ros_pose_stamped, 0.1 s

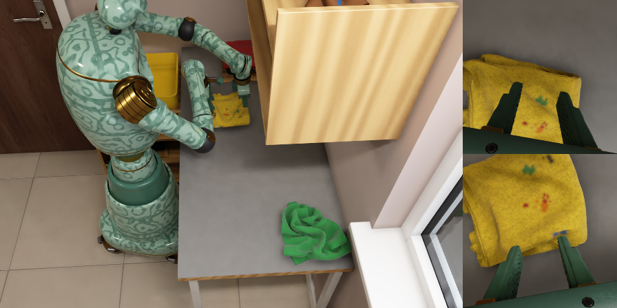R 373 12 894, 32 -1 -95, -29 -95 -9, 42. L 509 -21 896, 12 4 -99, -29 -95 -8, 41. Base. Camera 6 -1246 2193, 21 59 -78, 94 -34 0
right_pose: {position: {x: 0.3734, y: 0.0120, z: 0.8945}, orientation: {x: -0.975, y: 0.152, z: -0.162, w: 0.022}}
right_gripper: {position: 0.0419}
left_pose: {position: {x: 0.5089, y: -0.0215, z: 0.8963}, orientation: {x: -0.987, y: 0.148, z: -0.054, w: 0.030}}
left_gripper: {position: 0.0414}
base: {forward: 0.0000, left: 0.0000, turn_left: 0.000}

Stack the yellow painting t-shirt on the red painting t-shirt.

right_pose: {position: {x: 0.3636, y: -0.0214, z: 0.8860}, orientation: {x: -0.973, y: 0.155, z: -0.167, w: 0.016}}
left_pose: {position: {x: 0.5000, y: -0.0519, z: 0.8882}, orientation: {x: -0.986, y: 0.148, z: -0.060, w: 0.040}}
base: {forward: 0.0000, left: 0.0001, turn_left: 0.000}
